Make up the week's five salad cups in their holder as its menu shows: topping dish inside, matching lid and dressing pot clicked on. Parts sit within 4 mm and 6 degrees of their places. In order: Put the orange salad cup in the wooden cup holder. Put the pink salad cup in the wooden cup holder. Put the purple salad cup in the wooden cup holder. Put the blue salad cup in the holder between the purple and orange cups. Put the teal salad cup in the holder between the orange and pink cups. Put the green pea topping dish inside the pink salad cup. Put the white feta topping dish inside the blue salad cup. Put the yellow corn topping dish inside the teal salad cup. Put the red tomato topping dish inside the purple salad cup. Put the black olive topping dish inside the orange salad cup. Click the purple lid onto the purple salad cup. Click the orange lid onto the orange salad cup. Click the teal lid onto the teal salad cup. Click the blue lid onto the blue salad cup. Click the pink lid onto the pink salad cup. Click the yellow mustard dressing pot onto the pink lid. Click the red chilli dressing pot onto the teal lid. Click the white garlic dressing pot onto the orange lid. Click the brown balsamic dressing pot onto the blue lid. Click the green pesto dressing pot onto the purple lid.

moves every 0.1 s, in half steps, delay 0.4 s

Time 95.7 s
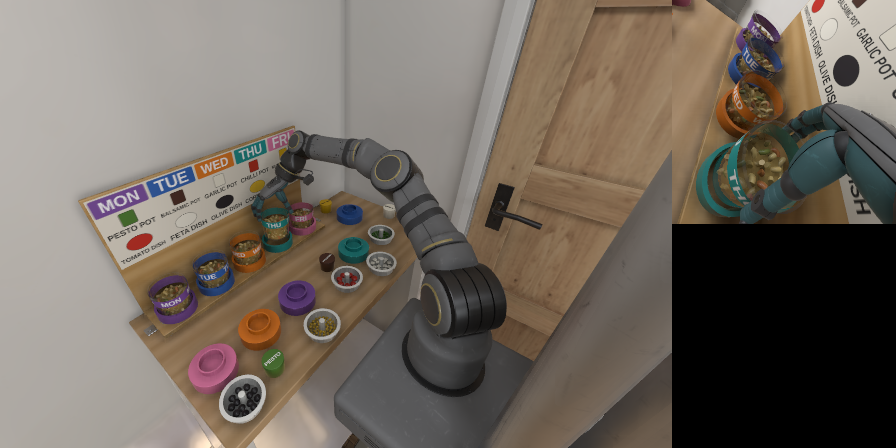C534 R452620436500600500406500466080t513488603i518581605m503581605e528568390

R498532500
R500534500
R502532500
R502522500
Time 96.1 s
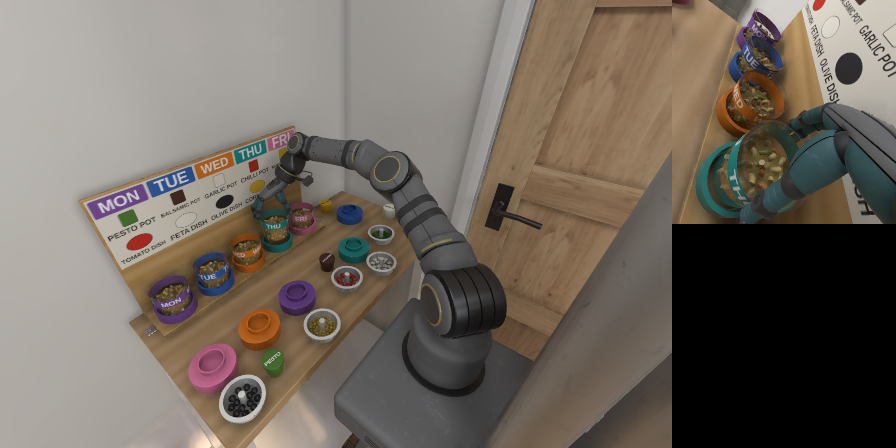C534 R451621436500600500406500466080t513488603i518581605m503581605e528569390

hold
hold
hold
Rt500514504i500490501m501495500
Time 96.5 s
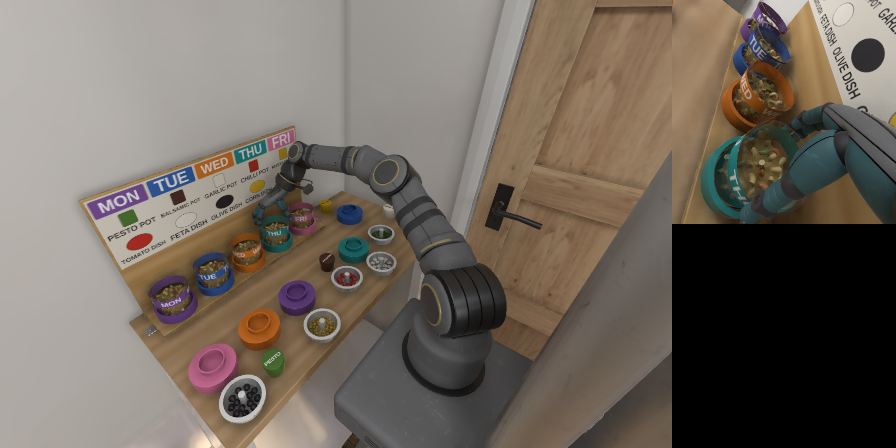C534 R451628436500600500406500466080t513488603i518581605m503581605e528571391

Rt500505501i500497500m500498500
Rt500499500i500501500m500501500
R500498500m500501500
R500496500t499499499i500501500m500502500
R500490500t500498499i500501500m500502500
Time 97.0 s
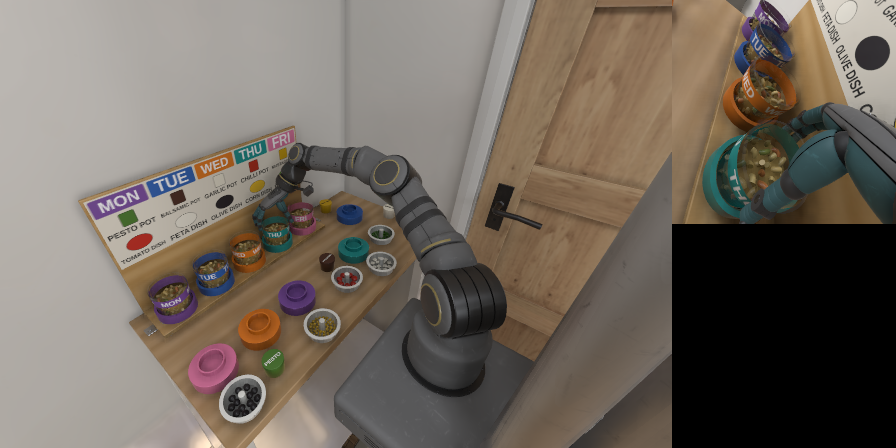C534 R451628436500600500406500466081t513487602i518582605m503581605e528571391

R500482500t500495497i500506500m500507500
R500464500t500493496i500512496m500512497
R500452500t500496497
R500460502t500500499i500505497
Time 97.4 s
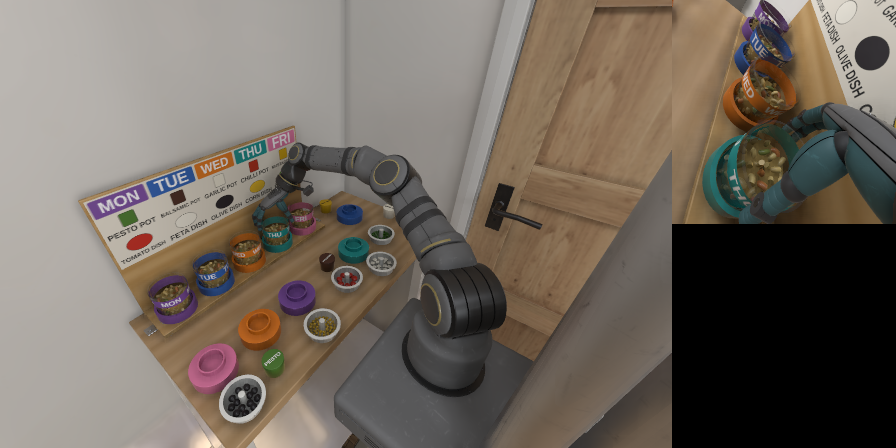C534 R451628436500600500406500466081t513486602i518584605m503583605e528571391

R500478500t501503502
Rt501503502
Rm501500500
hold
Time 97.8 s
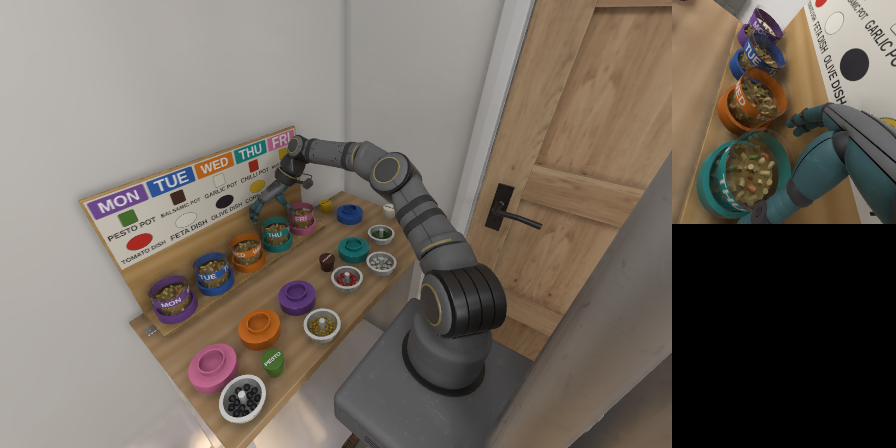C534 R451621436500600500406500466081t513480598i518595601m503595603e528570391

R506498501t499501500i500499501m500497502
R526496504500504500500t499506503i500493504m500491503
R552492506500510500500t499511505i500490505m500487503
R586498508500524500500t500512503i500488503m500488501
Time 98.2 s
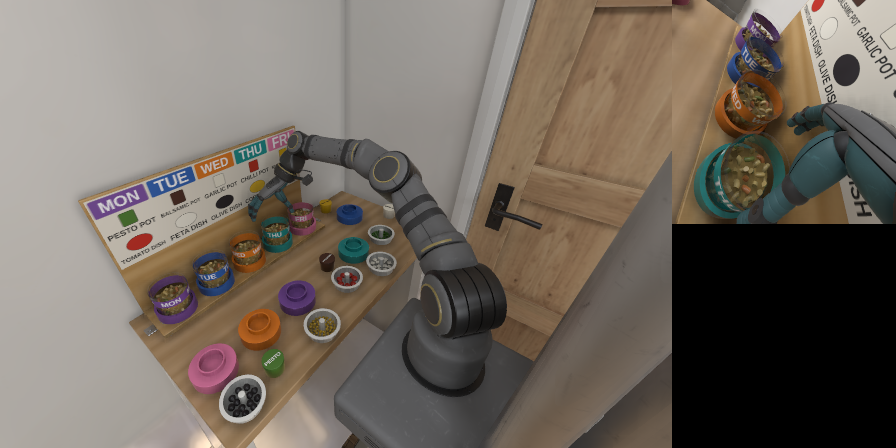C534 R451620436500600500406500466081t514483600i518595601m503596602e528569390

R611508508500534500500t500511502i500489502m500489501
R627516510498542500500i500490500m500488500
R631520511498544500500t500502500i500489500m500488500
R631522511498546500500t500506500i500489500m500488500
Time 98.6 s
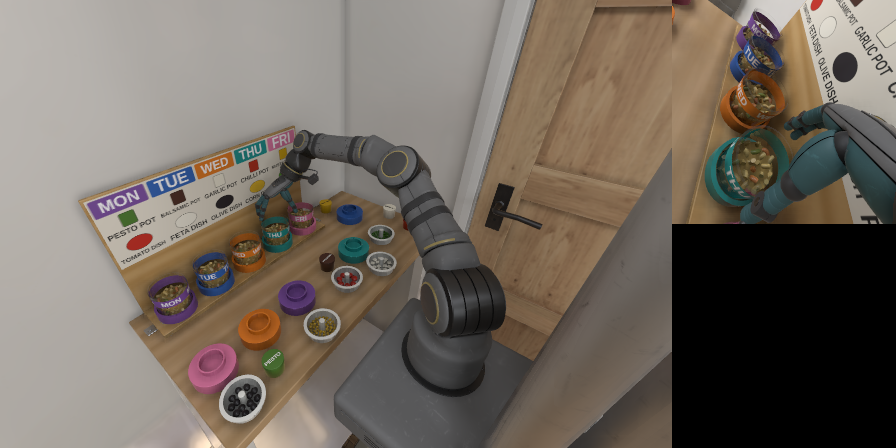C534 R457619437500600500405500470081t513490603i518588605m503585605e532566390

R631522511500544498500t500511500i500489500m500488500
R631522511500544498500t500511500i500489500m500495500
R631522511500544500500t500511500i500495500m500495500
R629522510498544500500t500511500i500495500m500497500
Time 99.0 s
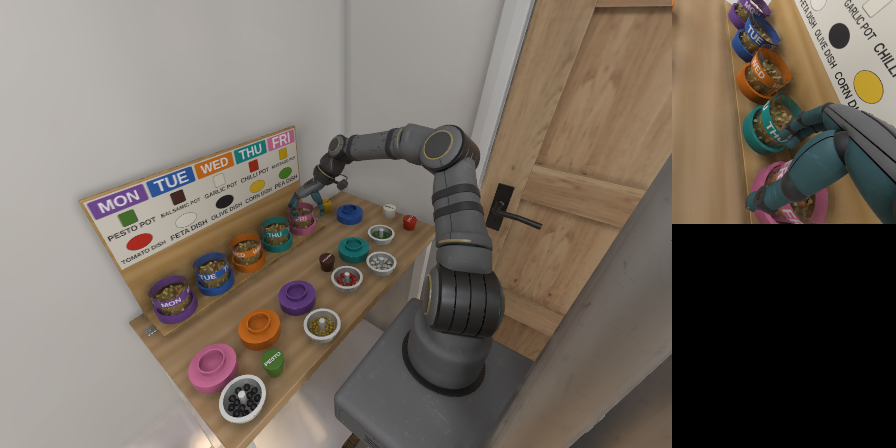C534 R479622439500600500400500495061t513499605i518573606m503571605e550555385

R629522512498544500500t500501500m500498500
R627524512499544498500t500504499i500493499m500496499
R620530512500544498500t500503500i500499500m500499500
R599534509500538498500t500504500i500498500m500499500
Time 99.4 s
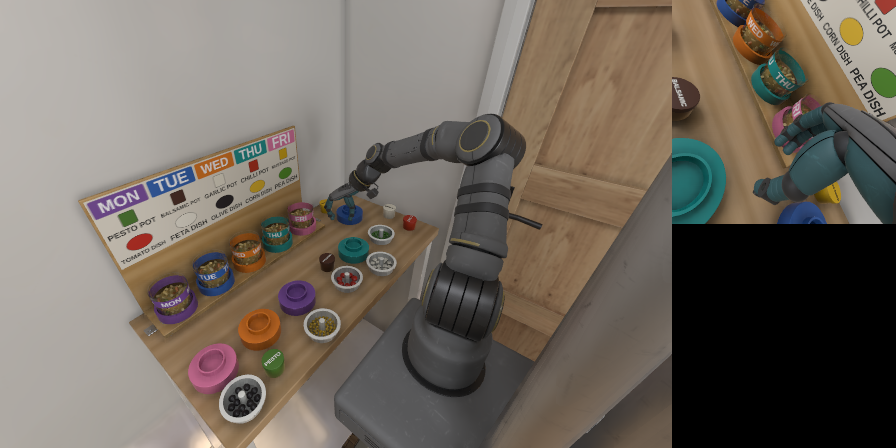C534 R503626441500600500403500524038t513512605i518563606m504562605e563548376

R568536506500528500500t500508499i500496499m500498499
R536524504500516500500t500501500i500501500m500501500
R514512503t499500500m500501500
Rt500498501
